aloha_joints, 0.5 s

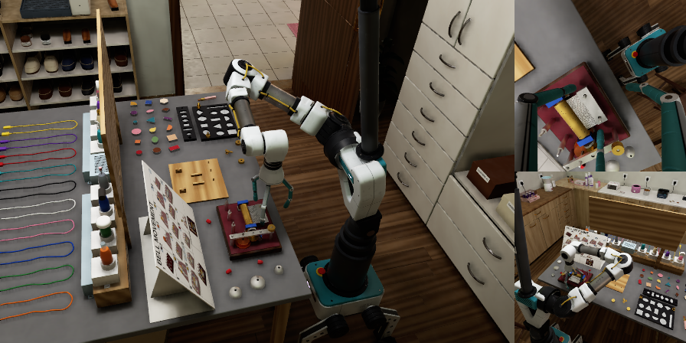R joints 129 36 -99 127 -70 83 150, 371 -49 69, 0 0 -100, -48 88 0, 117, tips 0 -60 200, 56 32 200, -60 35 200. Torso joints 174. Base. Camera 758 982 1228, -23 -71 -67, -96 26 6
[2.252, 0.625, -1.726, 2.220, -1.230, 1.447, 2.613, 0.67, 0.000, -0.060, 0.200, 0.056, 0.032, 0.200, -0.060, 0.035, 0.200, 0.174, 0.000, 0.000, 0.000]

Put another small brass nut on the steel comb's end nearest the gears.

[2.269, 0.789, -1.677, 2.249, -1.189, 1.542, 2.380, 0.52, 0.000, -0.046, 0.200, 0.043, 0.025, 0.200, -0.050, 0.028, 0.200, 0.174, 0.000, 0.000, 0.000]
